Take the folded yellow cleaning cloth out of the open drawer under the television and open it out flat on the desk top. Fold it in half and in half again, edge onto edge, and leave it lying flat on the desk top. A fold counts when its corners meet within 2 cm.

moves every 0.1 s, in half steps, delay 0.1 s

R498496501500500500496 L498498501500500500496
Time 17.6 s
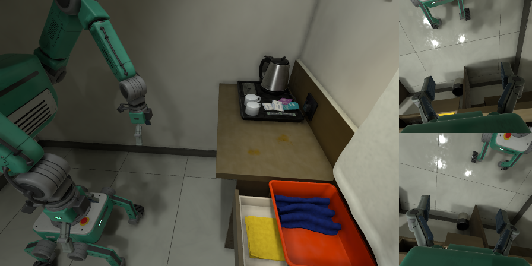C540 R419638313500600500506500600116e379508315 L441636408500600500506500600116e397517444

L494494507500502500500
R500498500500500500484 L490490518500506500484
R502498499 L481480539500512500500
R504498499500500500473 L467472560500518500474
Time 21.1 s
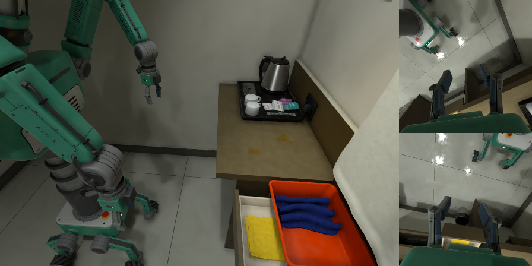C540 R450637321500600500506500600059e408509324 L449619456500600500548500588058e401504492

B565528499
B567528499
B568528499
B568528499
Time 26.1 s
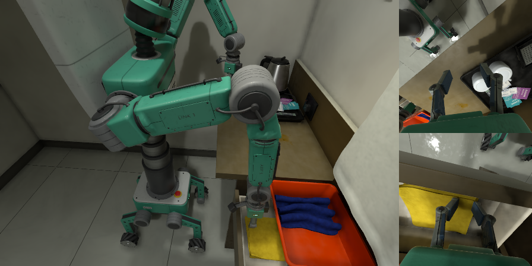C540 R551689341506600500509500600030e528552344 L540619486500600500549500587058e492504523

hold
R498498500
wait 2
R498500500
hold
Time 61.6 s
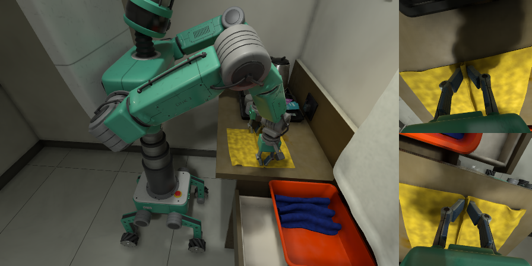C540 R566655386500600499400500503007e521536352 L568655438501600500600499497007e537546496

hold
L498500500
R498492501 L498492500
R498482501500500500490 L498482500
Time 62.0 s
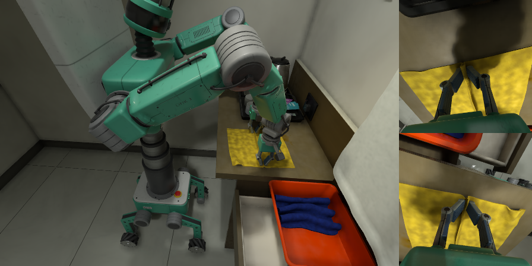C540 R566655386500600500400500503006e522536352 L568655438501600500600499497006e537546496

R498464500 L500464500500502500500
R498446500 L500448500
R500434500 L502434499
R502428500 L504428499
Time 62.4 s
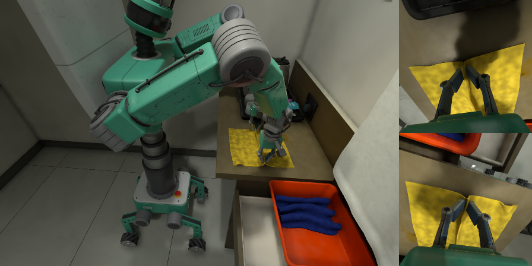C540 R566648386500600500400500503005e519532350 L568648438500600500600500496006e536543497

R506424499502502500500 L511422498500502502500e489480520
R511418498 L515418497e490484518
R521412497500502500500 L525412498500502500500e491486512
R534410496500504500500 L538410497500502500500
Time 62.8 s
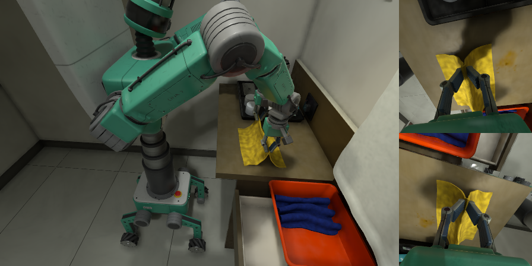C540 R568633386500600501400500504005e514525347 L570633437500600500600500495006e532537501

R544422496500504500500 L550422495500504500500
R553442494 L557442493
R561466494500502500500 L565466493500502500500
R567482493 L571482494500502500500
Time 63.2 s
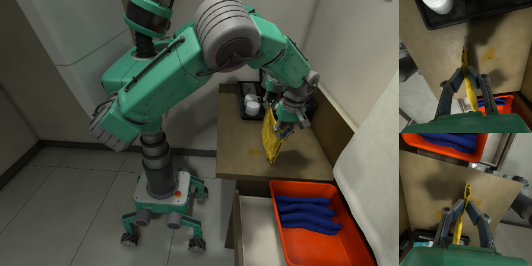C540 R577617385500600501400500506005e512523345 L580617436500600500600500493006e531535500

R571494494 L576492493500502500490
R571496494499502498500 L574496493500502498500
R556496497 L557496495
R535496498 L535496498
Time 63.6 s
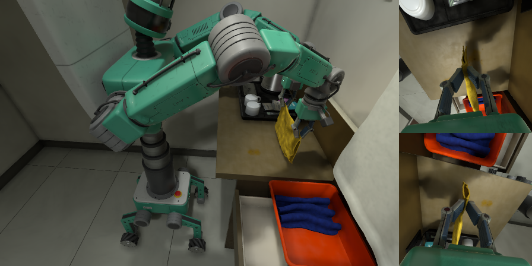C540 R592615383499600501400499507005e519532349 L596615435499600500600501492006e536543492

R513496499 L515496499
hold
hold
R498496500
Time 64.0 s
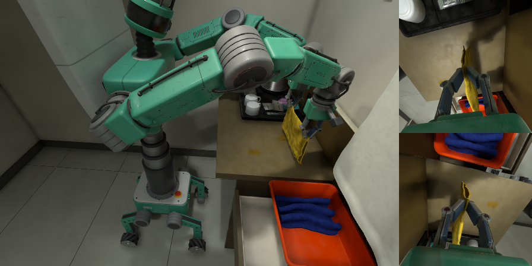C540 R597615383500600500400500508005e521536350 L601615435500600500600500492005e537546489

hold
hold
hold
hold
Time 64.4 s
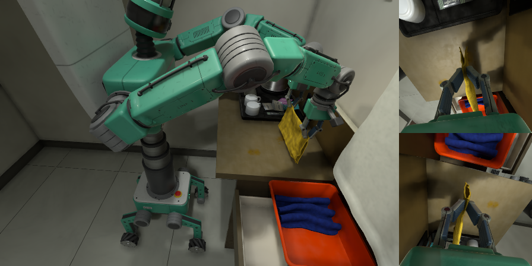C540 R597615383500600500400500508005e521536350 L601615435500600500600500492005e537546489

hold
R498496501
hold
hold
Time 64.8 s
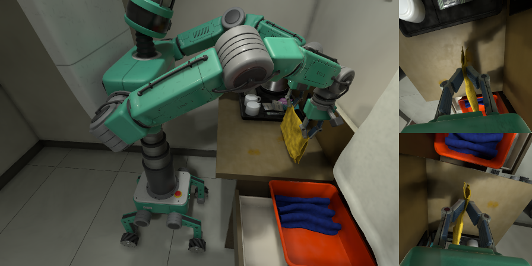C540 R597615383500600500400500508005e521536350 L601615435500600500600500492005e537546489

R496498501
hold
hold
hold
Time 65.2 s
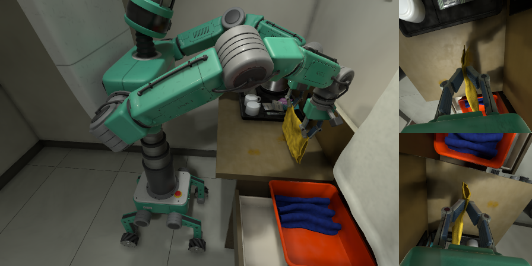C540 R597615383500600500400500508005e521536351 L601615435500600500600500492005e537546489

hold
Re512522484
Re516532469
Re518536465 L498496500
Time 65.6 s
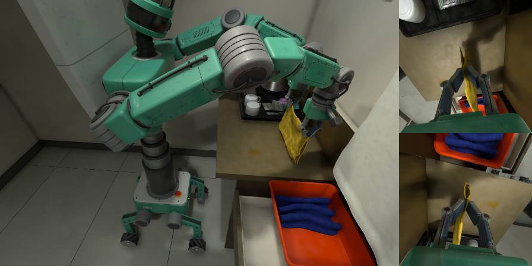C540 R597615384500600500400500507005e522537349 L601615435500600500600500492005e537546489

R498496500e518536469
Re517538471
R494500501e512534474 L494500501
R487504501501502496500e503516478 L487504503501500496500e502504511
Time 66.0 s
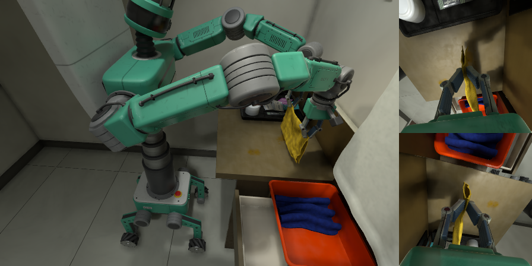C540 R597615383500600500400500508005e524543342 L601615435500600500600500492005e537546489

R473512502500500490500 L474512504500500490500
R454522503498500481500 L455522506498500481500
R439532506497500477500 L439532506498500475500
R431538506496502472500 L431538506496500472500
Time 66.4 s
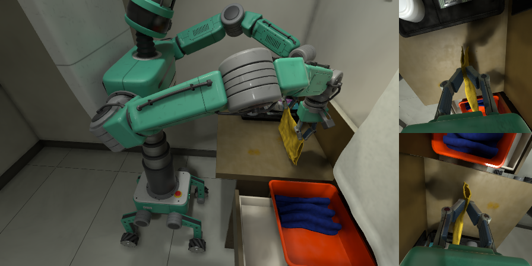C540 R592618384507600500401507508005e522540335 L597618435507600500599493492005e535542494

R431542506497502470500e470456495 L431542506496500472500
R431546506497500470500e472454514 L431546506497500470500e467452490
R433548507497500469500e473452543 L431546506497500469500e462448462
R435544507497500469500e475450572 L433546507497500469500e456448432
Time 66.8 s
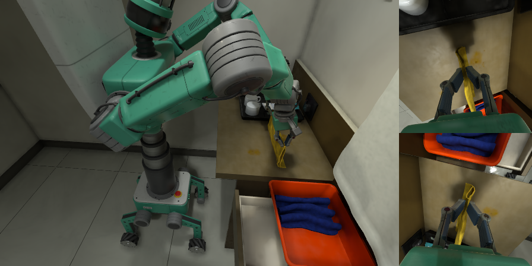C540 R578628385528596497404528508005e514529334 L583628436528596498596472492005e528529497

R437542506497500470500e480462586 L437544506497500469500e452456406
R442542503496500472500e494486568 L443542507499500471500e462476409
R446542502498500473500 L447540508498500473500
R452538505498500473500 L450538505498500475500
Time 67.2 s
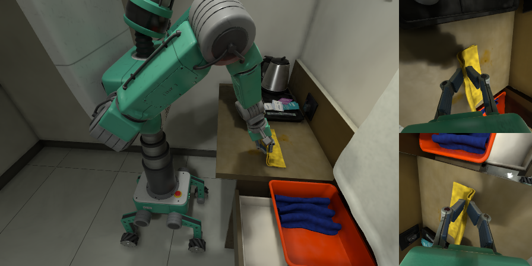C540 R565638386548588495413548507005e510521349 L570638437549587496587451492005e518520480

R453536507500500475500 L452538503495500476500
R453534507499500477500 L454536503497498479500
R453532505499500479500 L454532503497500479500
R458530504499502479500 L456530504499500479500
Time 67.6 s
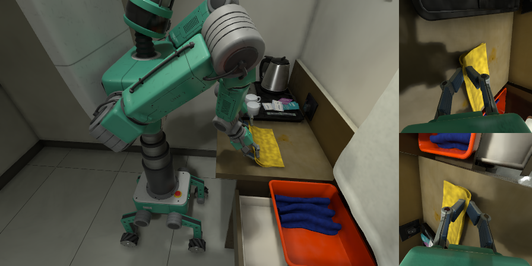C540 R555646387562578495422563506005e517529350 L559646438562578495578437493005e523527477

R462528505498500481500 L462528503498500481500
R470522505498500483500 L471520501497500485500
R481512504498500489500 L481512502498500489500
R489504502499500494500 L489504502499500494500
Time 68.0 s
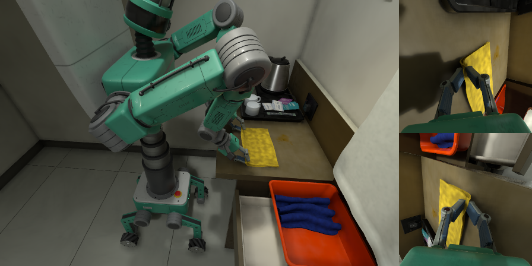C540 R547652388572569494431572506005e523539356 L552652439572569494569428494005e528536470

L494500501
hold
hold
hold
